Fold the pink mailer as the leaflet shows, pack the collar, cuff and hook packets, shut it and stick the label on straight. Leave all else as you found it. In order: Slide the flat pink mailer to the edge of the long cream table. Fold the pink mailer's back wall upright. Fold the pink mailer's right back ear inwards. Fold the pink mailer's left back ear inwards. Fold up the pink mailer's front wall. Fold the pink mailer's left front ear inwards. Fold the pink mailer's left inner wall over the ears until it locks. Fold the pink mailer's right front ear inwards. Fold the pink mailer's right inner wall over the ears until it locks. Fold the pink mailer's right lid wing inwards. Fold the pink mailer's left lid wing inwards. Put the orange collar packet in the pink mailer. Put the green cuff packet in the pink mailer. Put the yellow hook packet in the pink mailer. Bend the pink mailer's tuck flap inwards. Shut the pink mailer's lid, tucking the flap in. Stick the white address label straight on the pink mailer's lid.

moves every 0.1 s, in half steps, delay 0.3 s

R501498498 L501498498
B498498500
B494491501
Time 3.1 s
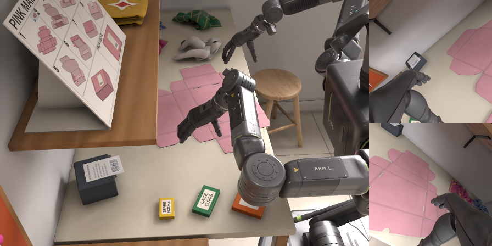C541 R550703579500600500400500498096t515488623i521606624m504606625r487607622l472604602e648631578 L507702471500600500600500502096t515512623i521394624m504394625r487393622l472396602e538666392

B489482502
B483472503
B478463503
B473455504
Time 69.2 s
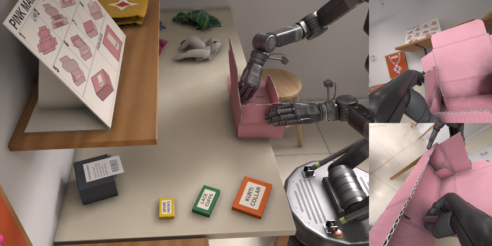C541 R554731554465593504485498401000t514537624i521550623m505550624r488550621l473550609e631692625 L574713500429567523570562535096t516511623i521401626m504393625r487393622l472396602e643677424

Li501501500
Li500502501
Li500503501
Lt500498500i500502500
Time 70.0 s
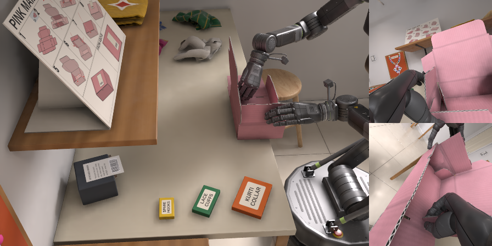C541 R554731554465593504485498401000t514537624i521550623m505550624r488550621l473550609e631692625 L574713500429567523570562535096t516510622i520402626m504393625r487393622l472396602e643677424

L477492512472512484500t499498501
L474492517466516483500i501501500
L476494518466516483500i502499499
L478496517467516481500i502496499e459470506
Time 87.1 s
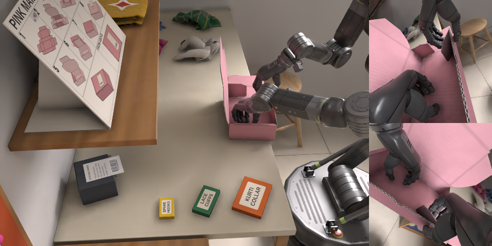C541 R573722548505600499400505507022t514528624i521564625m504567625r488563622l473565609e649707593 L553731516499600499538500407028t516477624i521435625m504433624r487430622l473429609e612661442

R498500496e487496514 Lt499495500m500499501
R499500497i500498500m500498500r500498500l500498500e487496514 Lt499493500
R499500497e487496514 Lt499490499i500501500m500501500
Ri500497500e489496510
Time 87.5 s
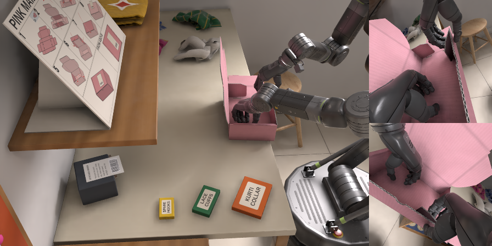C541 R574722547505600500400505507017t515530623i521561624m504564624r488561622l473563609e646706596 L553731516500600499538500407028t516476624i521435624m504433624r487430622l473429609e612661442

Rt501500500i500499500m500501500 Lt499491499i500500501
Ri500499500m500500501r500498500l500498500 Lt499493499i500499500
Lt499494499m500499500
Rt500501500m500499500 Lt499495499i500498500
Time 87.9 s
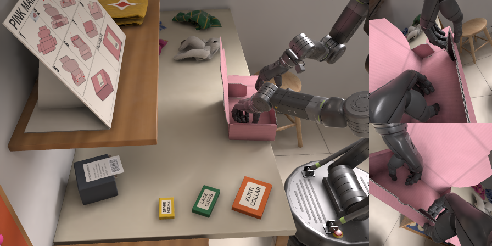C541 R575722547505600500400505507014t515532623i521560624m504563624r488559622l473561609e644705599 L553731516500600499538499407028t516476624i521435624m504433625r487430622l473429609e612661442

Rl500499500 Lt499495500
Rt500502500i500498500 Lt499492499i500500501
Rm500499500 Lt500488498i500502500m500501500
R496504500l500499500
Rt500502500r500499500 Li500501500
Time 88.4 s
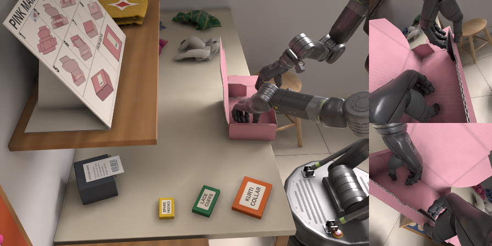C541 R575722547505600500400505507014t515532623i521560625m504562625r488557622l473559609e644705599 L553731516500600499538500407028t516477624i521434624m504432624r487430622l473429609e612661442

Rm500499500l500499500 Lt499490499i500501500
Rt500503500 Lt499491499
Ri500498500m500499500r500499500l500499500 Lt499492499i500500501m500499500
R496500502r500499500 Lt499493499i500499500
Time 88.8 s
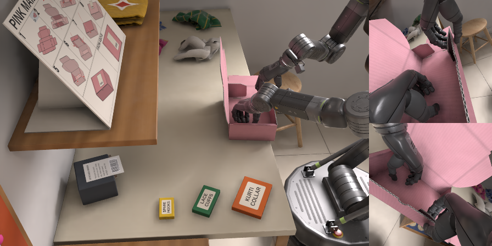C541 R574722547505600500400505507013t515532624i521559625m504561625r488556622l473558609e644705599 L553731516499600500538500407027t516476624i521435624m504433624r487430622l473429609e612661442

Rt500503499m500499500r500498500l500499500e493496508 Lt499494500
R495498504r500499500l500499500 Lt499495500
R495496504t500501500i500499500r500501500l499500500e484492516 Lt499494500
R495490504t500499500i500501500m500501500l500501500e480490518 Lt499493499
R494474506501502505500t500498500i500502500m500502500r500503500l500503500e475488523
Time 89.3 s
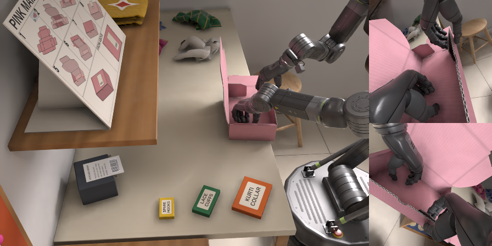C541 R575722547505600500400505507011t515533624i521558625m504560625r488555622l473557609e644705600 L553731516500600500538500407028t516476624i521434624m504433624r487430622l473429609e612661442

R498460508502504513500t500498500i500503500m500503500r500503500e484492519
R507452520502506524500t500498500i500503500m500504500r500503500l500504500e511502520 Lt499492499
R518458536504508533500t500495500i500507500m500506500r500507500l500507500e540510530 Lt499491499i500501500
R530480552506510538500t500489500i500514499m500511500r500517500l500516500 Lt499490499m500501500
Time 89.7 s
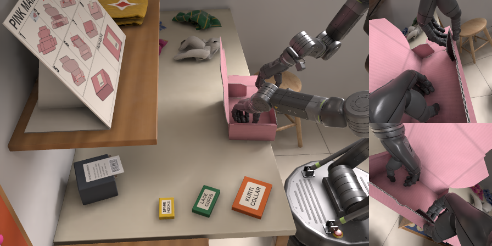C541 R574719547502600500400502508016t515530624i521560625m504561625r488557622l473559609e640703603 L553731516500600499538499407028t516476624i521434624m504433624r487430622l473429609e612661442

R537502563506510538500t500485500i500517499m500515500r500521500l500515501
R541514568506508538500t500482500i500518500m500516501r500517500l500521500
R540516570507508539500t500484500i500516500m500516500r500517500l500516499 Lt499491499
R537520563507508539500m500511500 Lt499493499i500500501m500499500
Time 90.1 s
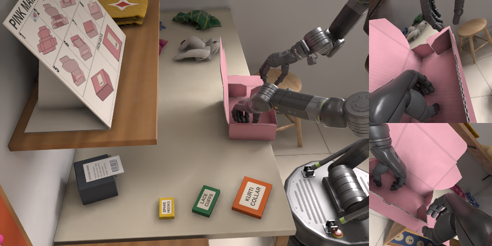C541 R578712555479598504403479513033t515522624i521570625m504570625r488569622l472570609e646704610 L553731516500600499538500407027t516476624i521434624m504433624r487430622l473429609e612661442

R532526556507506539500t500495500i500505500e574470571 Lt499494499
R524536542507506539500e559472553 Lt499495500i500499501
R517546531507504539500e545480531 Lt499495500i500497501m500499501
R512556519510504538500e533492510 Lt499495500
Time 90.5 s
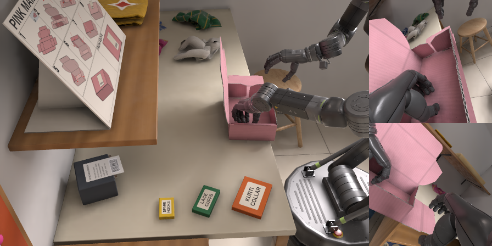C541 R586715569454588509413453517068t515505624i521589625m504588625r488588622l473589609e664702626 L553731516500600499538499407027t516476624i521435624m504433624r487430622l473429609e612661442

R508560514510502538500 Lt499496500
R504562509509502540500
R504562509509502540500 Lt499497500m500499500
R504562509508502537500 Li500496500
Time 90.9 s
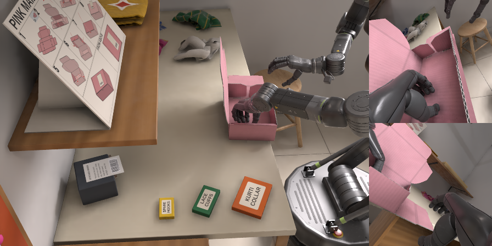C541 R589724575433572516430431516070t515504624i521589625m504589625r488589622l473589609e674698634 L553731516499600499538500407028t516477624i521436625m504432625r487430622l473429609e612661442

R503564511508502537500
R498564511508502535500 Li500496501
R493566512506502529500 Lt499495499i500499500
R479562516504502516500 Lt500491499i500501500m500501500
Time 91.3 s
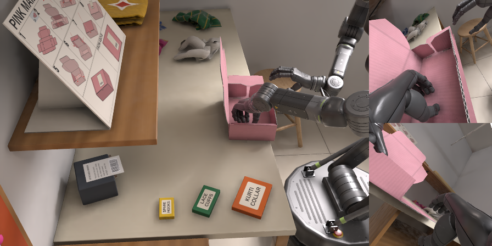C541 R590735577416550520451414511070t515504624i521589625m504589625r488589622l473589609e675700629 L553731516499600499538500407029t516477624i521435625m504432625r487430622l473429609e612661442

R464552518
R449530516 Lt500488499i500502500
R445510512 Lt500488498m500501500
R459498506 Lt500489499
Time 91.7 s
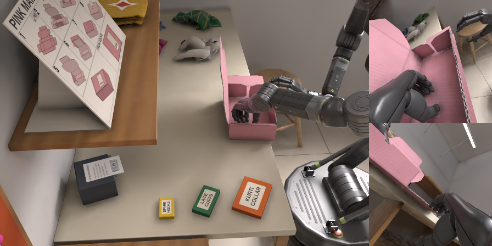C541 R588747580409534523468406508070t515504624i521589625m504589625r488589622l473589609e670704619 L553731516499600499538500407029t516477624i521434624m504432625r487430622l473429609e612661442

Lt499492499i500501500
R495500501 Lt499493499m500499500
Lt499495499i500499500
Rm500501500
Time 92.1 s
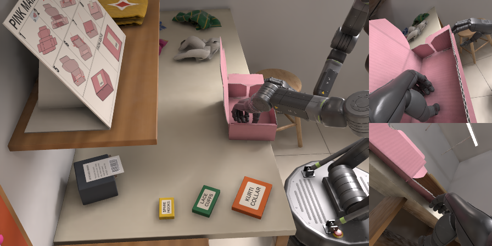C541 R579749581409534523467406508070t515504624i521589625m504589625r488589622l473589609e665705617 L553731516500600499538500407028t516477624i521434625m504433625r487430622l473429609e612661442

R496488502499498497500 Lt499496500m500499500
R495462509499496497500 Lt499493499
R494442510495490493500 Lt500489499i500502500m500501500
R495432504490482485500 Lt500488498
R496428495486478476500 Li500503500
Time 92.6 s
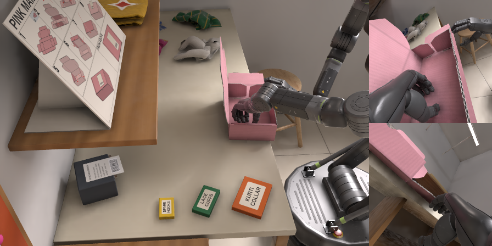C541 R579748582409535522466406508070t515504624i521589625m504589625r488589622l473589609e665705618 L553731516500600500538500407029t516477624i521434624m504432625r487430622l473429609e612661442

R496428491486478473500e504454584 Li500502500
R494432483485482470500i500502500 Lt500490499i500501500
R491436476488488465500 Lt499491499m500499500
R489438471490494462500i500502500 Lt499493499i500500501
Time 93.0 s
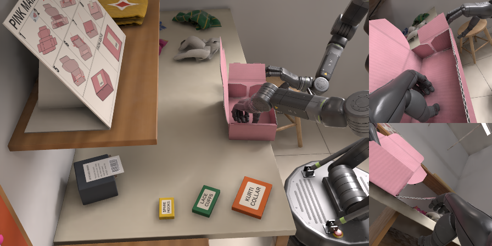C541 R579735582412547509454412510069t515504624i521588625m504590625r488589622l473589609e668699632 L553731516499600500538500407028t516477624i521434625m504433625r487430622l473429609e612661442

R489440468490494462500i500502500 Li500499500
R486446464492492463500 Lt499494499
R485450459494488462500
R483456453496484463500e443494499 Lt499493499
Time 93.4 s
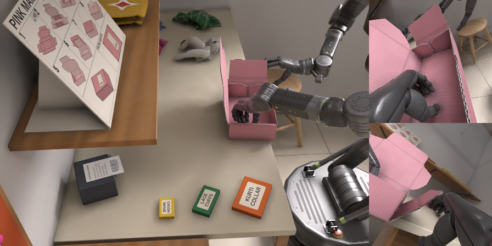C541 R578723577425567499434426513070t515504624i521589626m504590625r488589622l473589609e668693642 L553731516499600500538500407029t516477624i521434625m504432625r487430622l473429609e612661442

R483458450496482463500 Lt500489499i500501500m500501500
R484464456501480463500 Lt500487498i500503500
R483468462504478465500 Lt500486498
R482476471507474467500 Lt500487498
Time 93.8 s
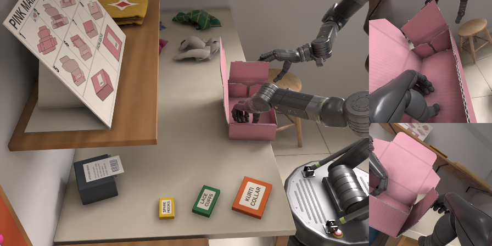C541 R577714568445583490417445509071t515504624i521590626m504590625r488589622l473589609e660692642 L553731516499600499538500407029t516477624i521434624m504432625r487430622l473429609e612661442

R483482478510472471500i501500499 Lt500489499i500502500
R484486484512472472500 Lt499491499i500501500m500499500
R483488485513472473500 Lt499493499i500499500
R481490484513470473500i501501500 Lt499494499
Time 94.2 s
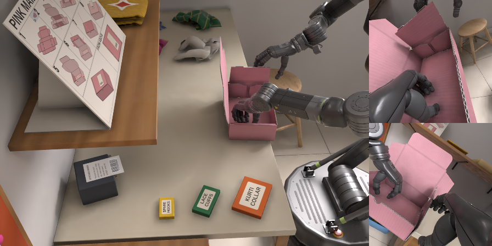C541 R575708561467593486406466493070t515504624i520590626m504590625r488589622l473589609e646689641 L553731516499600500538500407028t516477624i521434625m504433625r487430622l473429609e612661442

R480492483511470477500 Lt499495500
R480496483511466481500
R479504485511464485500i502504501 Lt499491499i500500501
R478508490512462488500
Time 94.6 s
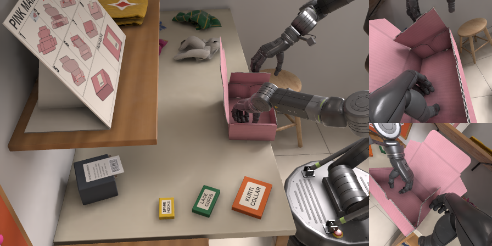C541 R572706559486599490405484472069t515504624i520587625m504590625r488589622l473589609e634683641 L553731516500600499538499407029t516477624i521434624m504432625r487430622l473429609e612661442

R477510491511462490500
R477510491511460490500i502505500 Lt499492499i500499500
R477512491511462490500 Lt499494499i500498500
R479510492510466492500 Lm500499500
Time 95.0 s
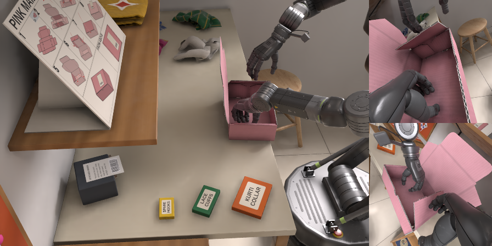C541 R569706557497600497414496449069t515504624i521588626m504590625r488589622l473589609e625678640 L552731516499600499538500407029t516477624i521435625m504432625r487430622l473429609e612661442

R482508494507474492500i500504499 Lt499495500
R489504496505484496500 Lt499493499i500499500
R495504497502492497500 Lt500490499i500501500m500501500
Lt500489499m500502500
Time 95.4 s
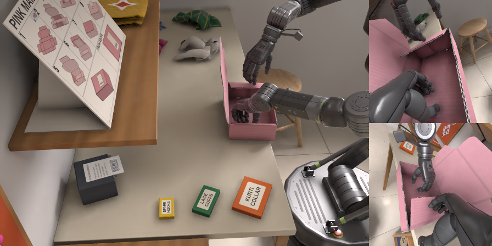C541 R566708556503600504429505429070t515504624i522589626m504590625r488589622l473589609e619673638 L553731516500600499538500407029t516477624i521434624m504432625r487430622l473429609e612661442

Ri500503500 Lt500488498i500502500
Ri500502500
R496502500m500499500 Lt500491499i500501500
R491504499503494499500i500501500 Lt499493499i500500501m500499500
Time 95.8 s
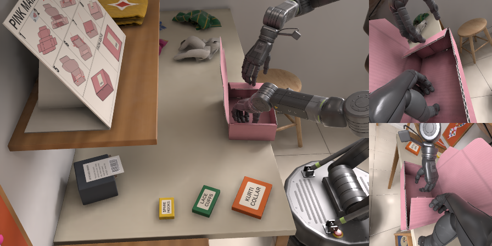C541 R565708555505600505433507426071t515504624i522590625m504590625r488589622l473589609e617672637 L553731516500600499538499407028t516477624i521434625m504433625r487430622l473429609e612661442

R485508498503484499500t500501500m500500501l500502500 Lt499494499
R477512496505474499500i499499500m500499500l500500501 Li500499500
R471514497506466497500m499500500r500499500l500501500 Lt499495499i500498500m500499500
R469516498507462495500t500505500i500497500m500498499 Lt499495500
R470516496507462495500t500501500i500499500m500499500r500498500l500499500 Lt499493499i500499500
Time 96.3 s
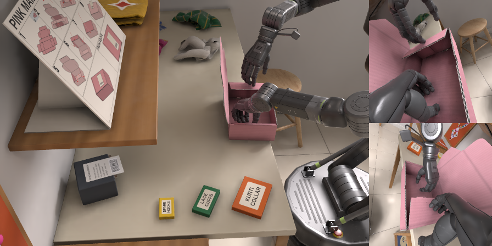C541 R565708555505600506437508423070t515504624i521590625m504589625r488589622l472590609e616672637 L552731516499600500538500407028t516477624i521435625m504433625r487430622l473429609e612661442

R470516496509462496500t500505500i500497500m500498500r500499500l500499500 Lt500488499i500502500m500501500
R470518496508462498500t500501500m500497500r500498500l500497500 Lt500487498m500502500
R473528496507464504500t500504500i500498500m500499500r500498500 Lt500486498i500503500
R475536495506466510500t500509500i500495500m500498500r500495500l500496500 Lt500487498
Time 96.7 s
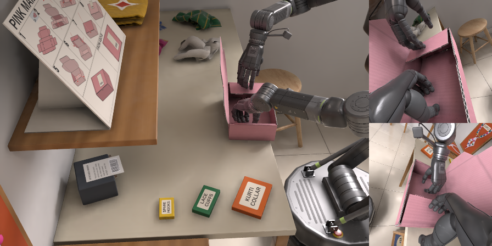C541 R560711555505599512458513410065t515507624i521587625m504588625r488589622l472590609e611670632 L553731516499600500538500407029t516477624i521434624m504432625r487430622l473429609e612661442

R480538495504472516500t501517499i500491500m500497500 Lt500490499i500502500
R485536498501480519500t501521497i499488499m500495500r500495500l500496500e505506503 Lt499492499i500501500m500499500
R489534503498490520500t501521496i499487499m500492500 Lt499494499i500499500m500498500
R494532506494496518500t499496500i500498500m500499500l500497500 Lt499495499
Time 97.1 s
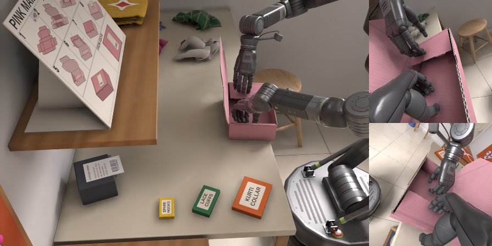C541 R554716554499599517482517403058t515511624i521584625m504584625r488586622l473587609e607669627 L552731516500600500538500407028t516477624i521434625m504434625r487430622l473429609e612661442

R497530505493500517500t499497501r500495500l500495500 Lt499496500
R498526503494502515500t500502500i500501500m500501500r500493500l500493500 Lt499494500
R499522506495502513500i500498500l500495500 Lt500489499i500501500m500501500
R499518509494502510500t500506499i500497500r500496500l500497500 Lt500488498i500502500
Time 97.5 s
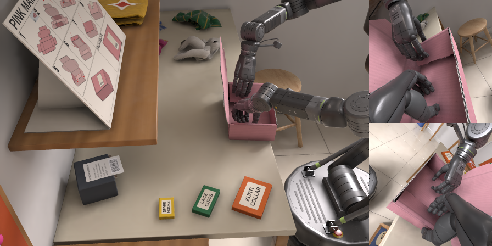C541 R552722554485598516489514402038t515523623i521574625m504578625r488581622l473582609e609671628 L552731516499600499538500407029t516477624i521434624m504432625r487430622l473429609e612661442

R499516509494502510500t500504499i500496500m500498500r500497500l500498500
R499516509495502509500t500504500 Lt499490499i500501500
R498512508496502507500i500496500m500498500l500498500 Lt499491499
R496508507494500506500t500503500m500498500r500498500l500498500 Lt499492499m500499500
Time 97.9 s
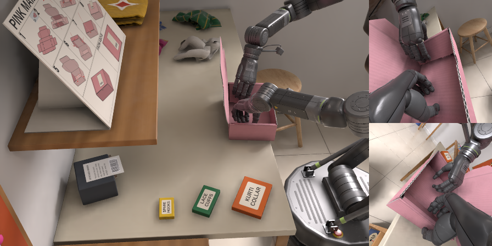C541 R552726555476596511488508401039t515523624i521575625m504579625r488574622l473576609e614673632 L553731516500600499538500407028t516477624i521434625m504433625r487430622l473429609e612661442

R495504509494500506500t500503500i500497500m500498500r500498500l500498500 Lt499494499i500499500
R495502509495498504500i500496499m500498500r500497500l500498500 Lt499495499
R495502509497498505500t500503499m500498500l500498500 Lt499495500
R493502508497498505500m500498500r500498500l500498500 Lt499492499i500501500
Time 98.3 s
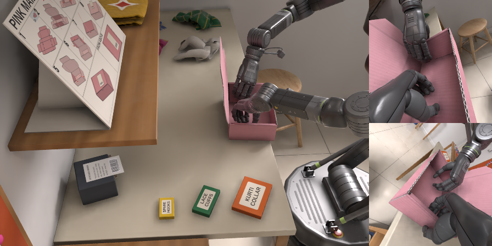C541 R552728556471595508487504401033t515526624i521573625m504577625r488572622l473574609e617675634 L553731516500600500538500407028t516476624i521434625m504433625r487430622l473429609e612661442

R494500506494500506500t500502500i499496500m500498500l500498500 Lt500488499i500502500m500501500
R494500506t500502500i499495500 Lt500488498i500503500
Rt500503500m500499500r500498499
Rt500505499i500493499m500498500l500499500 Lt499490499i500502500
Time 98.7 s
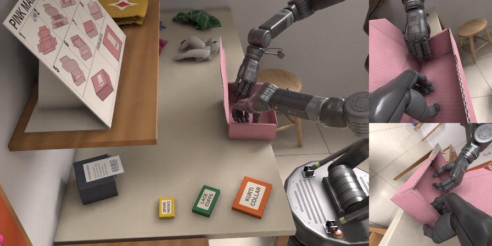C541 R551728557467594505488501401028t515530623i521572625m504574625r488570622l473572609e619675636 L552731516500600499538500407029t516477624i521434624m504432625r487430622l473429609e612661442

R497502501t500506499i500492499m500497500l500498500 L497500501500500500500
Rt501507498i500492499m500497500
Rt501508498i500491499m500497500l500498500
R501500503500500500500t501511497i500491498m500497499l500498500 Lt500499499
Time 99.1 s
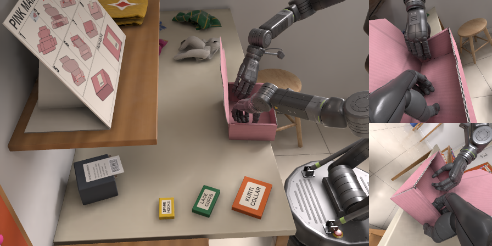C541 R551728557465594502488498401025t516532623i521571625m504573625r488569621l473570609e619675637 L552731516500600500538500407028t516476624i521434625m504433624r487430622l473429609e612661442

R502500501t501512497i499490498 Li500499500
Rt501513496i499489497m500496499r500499500l500498500 Lt500507501i500496501m500499501r500502500l499501500
R501500505498498503500t502514495i499488497 Lt499509502i500494501m500497501r501500500l499500500
R502498508497498505500t502515495r500498500 Li500493502
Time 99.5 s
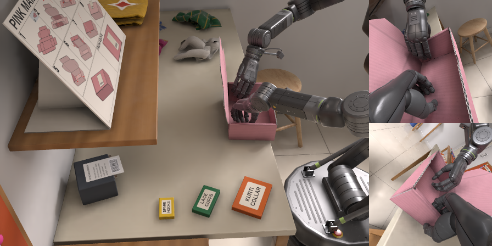C541 R551728557465594502488498401022t515532623i521570626m504570625r488568621l473568609e620675637 L552731517500600499538500407017t515467623i521436624m504433624r487430622l473429609e612661442

Rt502516494i500487497m500496499 Lt500505501i500493501r500499500l500499500
Lt500505501i500494501m499498500
Rt502518494i500486497m500495499r500497499 Lm499500500
Rt502519493i499485496 L503498499
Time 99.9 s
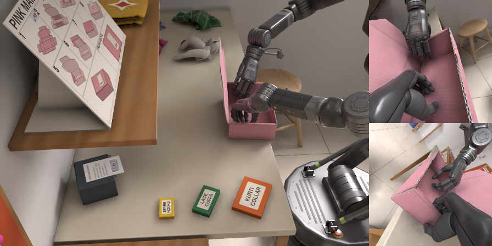C541 R550728558464593501489497401021t515534623i521569625m504569625r488568621l473566609e620675638 L552731516500600500538500407025t515472624i521433625m504431625r488431622l472429609e612661442

Rt502520493i499484496m500495499l500499500 Lt500504500m500501500
Rt503522491i499483495m500494498 Lt500503500
hold
Rt503525490i499482495m500493498l500499500 Lt500499500
Lt500498500i500499500
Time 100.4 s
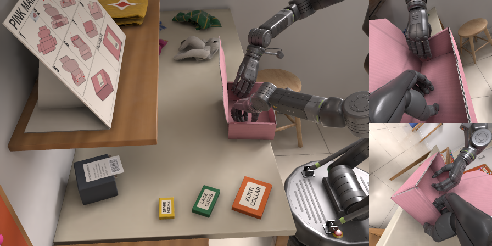C541 R550728558463593501489496401020t515533623i521569626m504569625r487567621l473566609e621675638 L552731517500600500538500407031t515476625i521429626m504431625r487430622l472428609e612661442

Rt503526489i499482495
Rt504528488i500481494
R503498499499500502500 Lt500499500
Rt504529487i500480494m501493498r500497500 Li501500500
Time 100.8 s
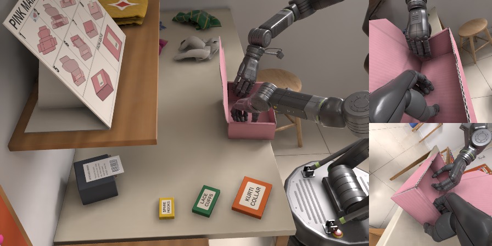C541 R551728558463593501489496401019t515534623i521568625m504568625r487566621l473565609e621675638 L552731517500600500538500407032t515477624i521429626m504431625r487430622l472428609e612661442

hold
Rt504530486i499479493m500491497l500499500 Lt500499500i500500501
Rr500496499l500498500 L500498500i500501501
hold
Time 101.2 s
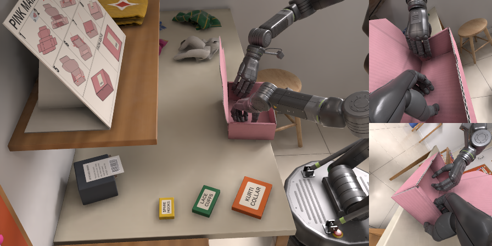C541 R551728558463593500489496401016t516536623i521567625m504567625r487566621l473565609e621675639 L552731516500600499538500407031t515476624i521429625m504431625r487430622l472428609e612661442

R501496498t503527487i498482494m501493498r501495499l500497500 Li500499500
R501496498499500502500t502524488m501494498
L503500499
Rt503525487i500483494m500494498r500496499l501497499 Li500498500
